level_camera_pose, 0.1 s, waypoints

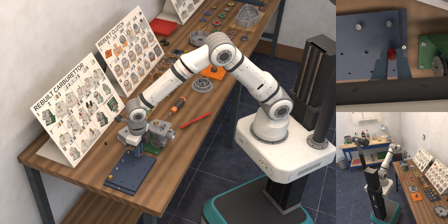R -113 1223 1156, 0 100 0, 42 0 91, 13. Base. Camera 2119, 0 66 75, 100 0 0
R472806539500600500542500591013 B500500500

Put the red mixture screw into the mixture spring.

R472801539500600500543500590000
